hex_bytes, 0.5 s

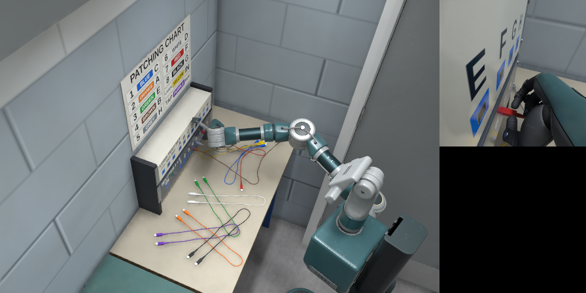R -13 1235 1262, -40 85 34, 45 -15 88, 4, tips 17 33 106, 18 61 109, 6 45 63, -11 43 56, -22 42 51. Base. Camera 1345, 3 72 69, 100 -4 0

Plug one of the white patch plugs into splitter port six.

6E94DA59E8C684E6F2EE98057F28007F98007FB8007FD8778037E384C8057EA84A800800800
